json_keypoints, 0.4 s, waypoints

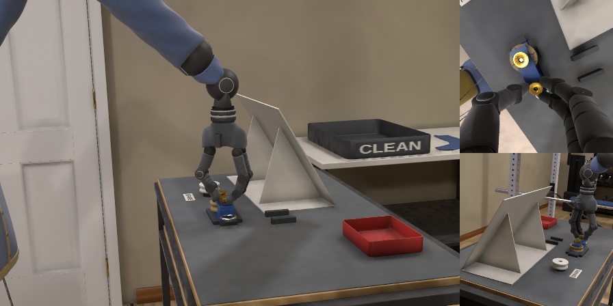R 712 58 87, -1 -1 -100, 95 -32 0, 17, tips 0 -25 176, 15 15 178, -15 15 178. Camera 721 -1333 464, 0 98 -20, 100 -1 -3
{"arm": {"points": [712.2, 58.7, 207.2, 694.0, 63.9, 87.3, 729.2, 52.0, 87.2], "thumb": [0.0, -24.6, 176.1], "index": [15.2, 15.1, 177.9], "middle": [-15.2, 15.1, 178.0]}}

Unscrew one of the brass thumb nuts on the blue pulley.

{"arm": {"points": [711.4, 58.5, 206.8, 691.5, 69.7, 86.9, 729.6, 46.9, 86.7], "thumb": [0.0, -28.5, 176.2], "index": [15.2, 19.3, 178.1], "middle": [-15.2, 19.6, 178.3]}}
